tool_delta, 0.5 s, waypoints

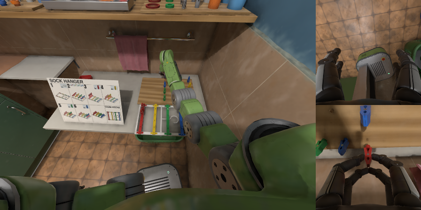R 62 569 744, 3 85 52, -100 0 6, 11, tips 19 -13 146, 18 13 146, -18 5 142, -18 -5 142. L -441 784 -112, 0 100 0, 23 0 97, 126, tips 18 74 147, 18 -74 147, -18 -74 147, -18 74 147. Base. Head -12 54. Camera 1468, 0 81 58, 100 0 0

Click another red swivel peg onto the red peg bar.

R552533412500500500489t500527486i500463478m500474484r500526484 L500500500500500500500
